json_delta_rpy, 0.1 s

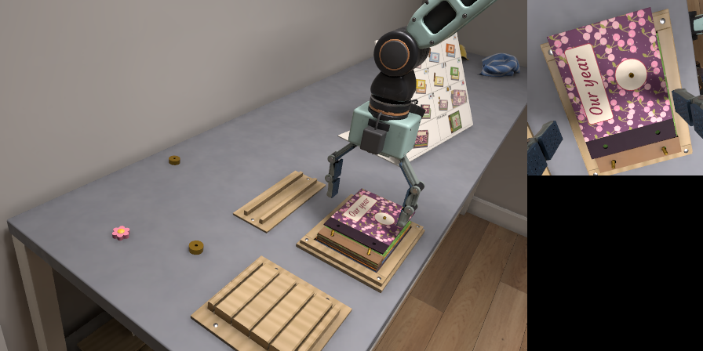R 423 -72 65, -5 0 -100, -100 -1 5, 125. Camera 223 599 519, 45 -72 -53, -80 -59 11

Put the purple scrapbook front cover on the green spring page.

{"arm": {"position": {"x": -0.8, "y": -0.4, "z": 0.3}, "rotation": {"roll": -0.1, "pitch": -0.4, "yaw": 0.0}, "grip": 0.91}}
